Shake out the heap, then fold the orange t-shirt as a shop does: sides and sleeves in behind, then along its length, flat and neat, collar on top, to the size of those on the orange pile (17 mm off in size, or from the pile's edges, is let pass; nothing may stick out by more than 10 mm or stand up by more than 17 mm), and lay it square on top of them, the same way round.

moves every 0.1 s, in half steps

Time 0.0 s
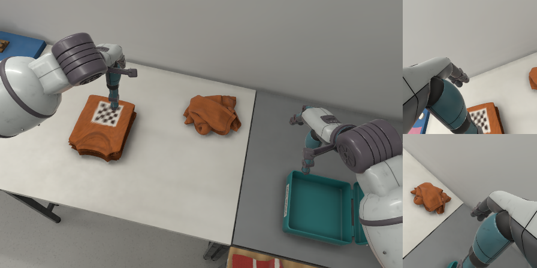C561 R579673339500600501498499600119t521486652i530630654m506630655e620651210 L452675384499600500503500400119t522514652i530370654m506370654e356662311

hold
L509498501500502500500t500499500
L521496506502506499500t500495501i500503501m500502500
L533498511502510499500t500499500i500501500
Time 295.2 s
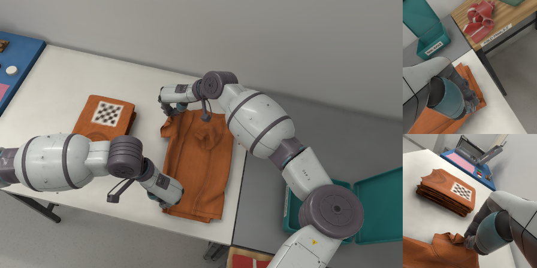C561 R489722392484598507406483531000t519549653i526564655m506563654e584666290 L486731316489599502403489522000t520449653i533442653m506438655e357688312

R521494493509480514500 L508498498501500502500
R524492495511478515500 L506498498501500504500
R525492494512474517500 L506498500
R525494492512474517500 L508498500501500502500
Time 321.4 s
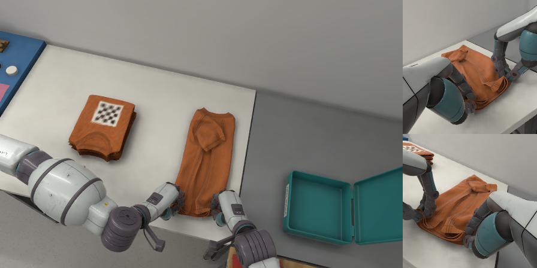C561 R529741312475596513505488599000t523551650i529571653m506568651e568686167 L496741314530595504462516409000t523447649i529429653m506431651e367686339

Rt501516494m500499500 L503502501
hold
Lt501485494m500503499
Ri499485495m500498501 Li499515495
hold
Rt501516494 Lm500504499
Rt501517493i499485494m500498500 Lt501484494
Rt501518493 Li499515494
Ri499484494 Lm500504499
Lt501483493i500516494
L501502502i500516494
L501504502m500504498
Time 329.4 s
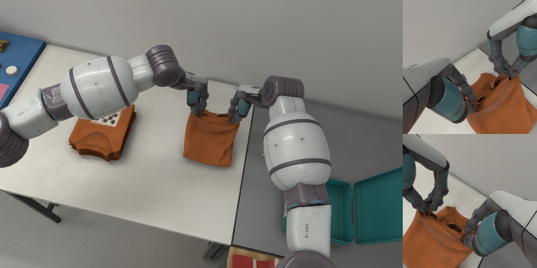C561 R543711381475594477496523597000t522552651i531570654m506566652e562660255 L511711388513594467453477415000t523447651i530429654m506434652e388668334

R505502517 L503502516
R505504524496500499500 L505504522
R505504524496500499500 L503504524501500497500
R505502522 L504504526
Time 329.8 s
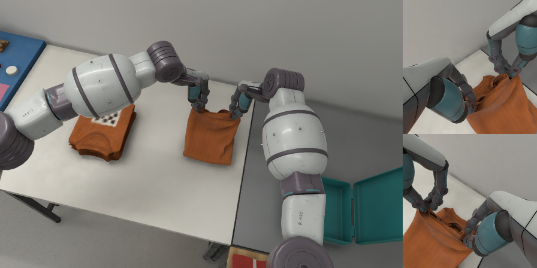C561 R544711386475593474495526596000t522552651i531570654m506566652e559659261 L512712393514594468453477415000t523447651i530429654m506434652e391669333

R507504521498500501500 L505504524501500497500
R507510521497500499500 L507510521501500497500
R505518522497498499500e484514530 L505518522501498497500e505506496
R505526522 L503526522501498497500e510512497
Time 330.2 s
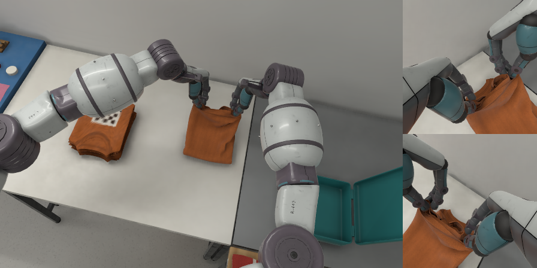C561 R545714391475593472494527596000t522552651i531570654m506566652e555661267 L513714398516594468453479414000t523447651i530429654m506434652e395670332

R504534520497500499500 L505532522501500496500e511518496
R506534519497500499500 L506536519
R503540516 L503538516
R504532513498500501500 L503532516501498497500
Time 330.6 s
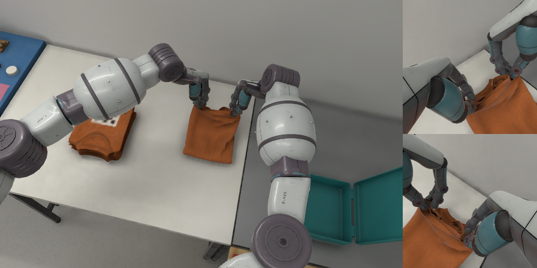C561 R547722394475592470494529595000t522552651i531570654m506566652e552664273 L514722402517593468453479414000t523447651i530429654m506434652e398675331

R504526511 L504524511
R500512506 L502514506
hold
hold
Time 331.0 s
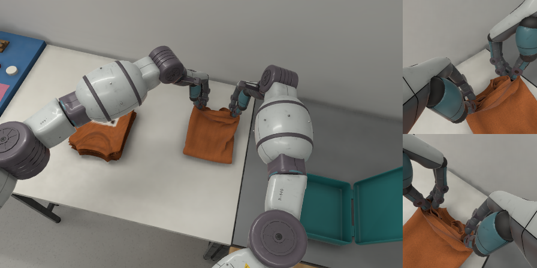C561 R547724396475592470494530595000t522552651i531570654m506566652e551665275 L515725403518593469453480414000t523447651i530429654m506434652e399677330

R502500499
hold
hold
R501506502498500501500 L501508502498500501500
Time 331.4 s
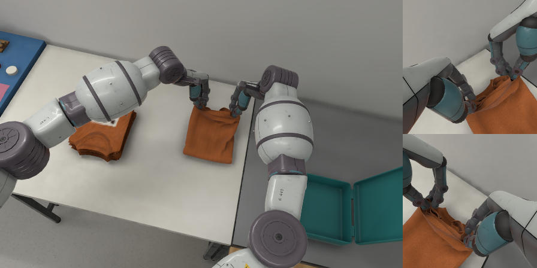C561 R547725396475592470494530595000t522552651i531570654m506566652e551665275 L515725403518593469453480414000t523447651i530429654m506434652e399677330

R501512502 L501514502
R501518504496498499500 L501520504498502501500
R504522505496498499500 L500522506498502501500
R502522506496498499500 L499524504496500501500
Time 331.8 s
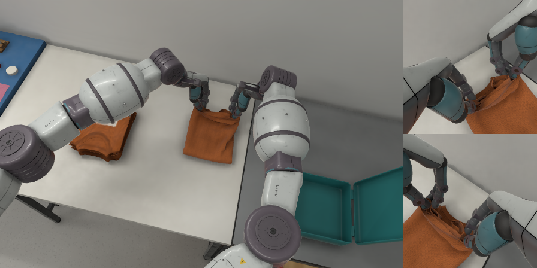C561 R547728396475591467493532594000t522552651i531570654m506566652e549667278 L515728404517593467452479415000t523447651i530429654m506434652e402679329

R503522503496500499500 L499524504496500501500
R503520503496500501500 L503522503
R503520503496498501500 L501522504498502501500
R501518504 L501518504
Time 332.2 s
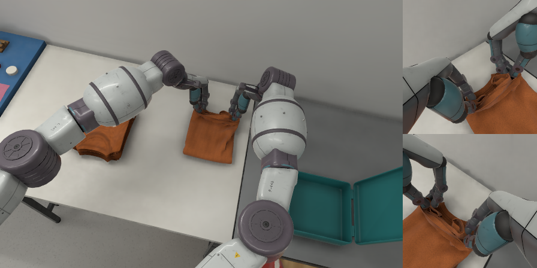C561 R548733397475590464492535593000t522552651i531570654m506566652e546669281 L515733404517592465452476416000t523447651i530429654m506434652e406681327

R501514504497500499500 L501514502499500503500
hold
hold
hold
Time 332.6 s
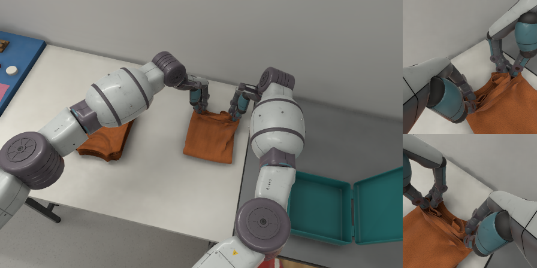C561 R548734397475590463493536593000t522552651i531570654m506566652e545670283 L515735405516592464452475416000t523447651i530429654m506434652e408681326

hold
R501500502502500499500 L501500504501500497500
R502500506504500501500t501513495i498488495m501499499 L502500506t501489496i500512496m500501500
R502498508506502500500t500499500i499498499m500505502 L500498508504498499500t499502501i500503499m500495502
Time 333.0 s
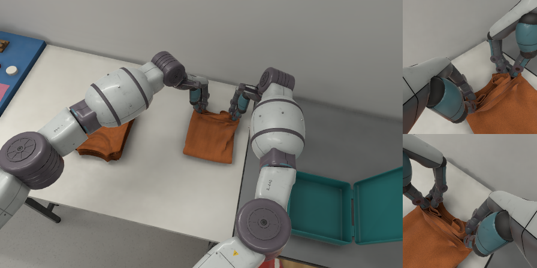C561 R548734398475590465493534594000t522552651i530570655m506567652e545670282 L515735406517592465452477416000t523448651i530429654m506433652e407681326

R502498508508502500500t499493502i499501500m500506502 L502498508506498498500t499509502i500499500m500494502
R500496508508502500500t500488502i500505500m500509502 L502498508505498496500t498513503i500494501m500490502
R500496508508502500500t500490502i500504500m500504501 L502498508505498496500t499510502i500496501m500497501
R502496506508502500500t500493501i500505500m500504501 L502498508506498498500t500507501i500495500m500496500
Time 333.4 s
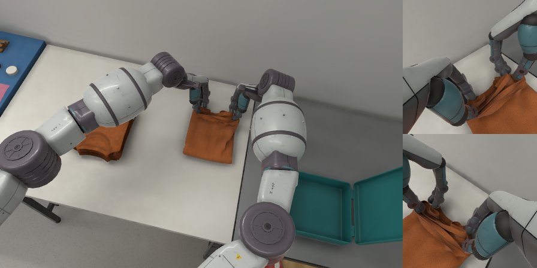C561 R548734400475592471494529596013t521541653i530574654m506575654e547670280 L515734408519593469453481414014t521459653i530425655m506425655e405682327

R501496504511502501500t500498500i500502500m500501500 L501496504506498498500t500501500i500499500m500499500
R499494503511502501500t500496500i500504500m500504500 L501492502505498496500t500503500i500496500m500496500
R501490502508504500500t500499500i500501500m500501500 L499488503505498496500t500501500i500499500m500499500
R499484503508504500500t500496500i500504500m500504500e515502481 L498482501506498498500t500504500i500496500m500496500
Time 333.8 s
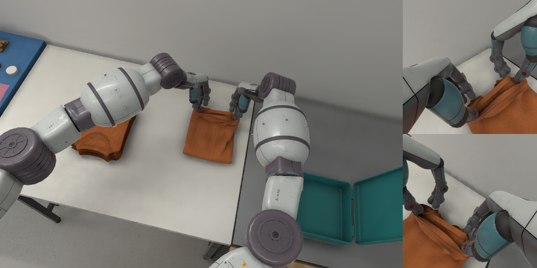C561 R549732401475594478497522598019t521538653i530577654m506577654e550669276 L516733408521594473454486412019t521462653i530422655m506422654e401682329

R498480501509502501500t500499500i500502500m500502500 L500478500504498499500t500501500i500499500m500499500e485484507
R499478498509502501500t500495500i500505500m500505500 L500476500504498499500t500504500i500496500m500496500
R500476500508502500500t500499500i500501500m500501500 L502474499503500497500t500501500i500499500m500499500
R500482500508502500500t500496500i500504500m500504500 L500480500503500497500t500504500i500496500m500496500
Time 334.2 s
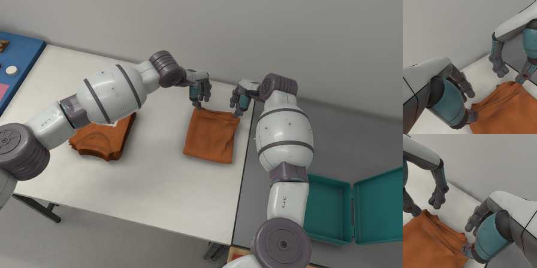C561 R548727401474595484498516599026t521535653i530581654m506581654e553668272 L516728408523594476454489412025t521465653i530419655m506419654e398679331

R500486500506502500500t500494500i500506500m500506500 L498484501t500506500i500494500m500494500
Rt500490500i500510500m500510500 L500492500t500510500i500491500m500490500
Rt500490500i500510500m500510500 Lt500510500i500490500m500490500
hold
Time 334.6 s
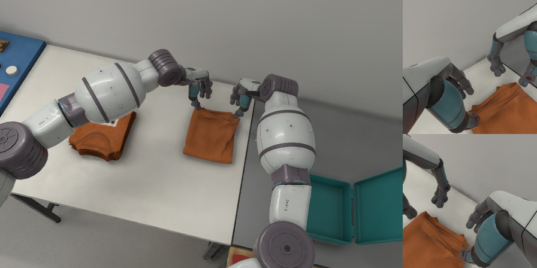C561 R548726401474596487499514599046t521525653i530592654m506592654e554668270 L516726408523594477454490412046t521475653i530409655m506409654e397678331

Rm500503500
hold
L500502500
R498506501 L500508500501500502500
R496514501497498499500 L502516499499500503500
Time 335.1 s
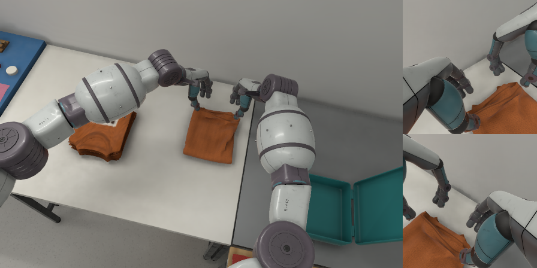C561 R548726401474596487499513599050t521523653i530593654m506593654e554668270 L516726408523595477455490412050t521477653i530407655m506407655e398678331

R497522503496498499500 L504522499497500505500
R497524503496500499500 L506526498497502505500
R496526501496500499500 L508526498497502505500
R496526501496498499500 L506528498496502508500
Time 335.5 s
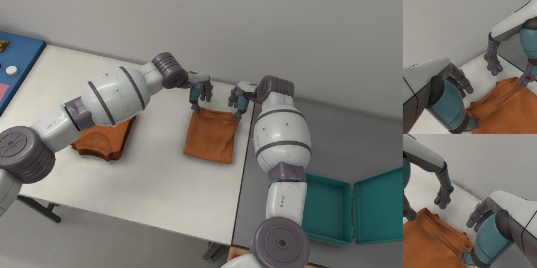C561 R547731402475595483498517599050t521523653i530593654m506593654e553669273 L517732408519595475454486412050t521477653i530407655m506407655e403680329

R495524504496498499500 L508526498
R497524503496500499500 L506526498497500505500
R494524502496500499500 L504524501498500507500
R496522501496498499500 L504522499497502505500
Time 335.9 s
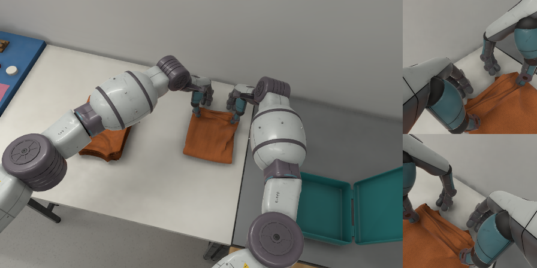C561 R546736402475595480497520598050t521523653i530593654m506593654e551671275 L517737408515595472454482413050t521477653i530407655m506407655e411682324

R498518501 L505518496499502504500
R498512501497500499500 L502514499499500504500
R497510499 L502510499
hold
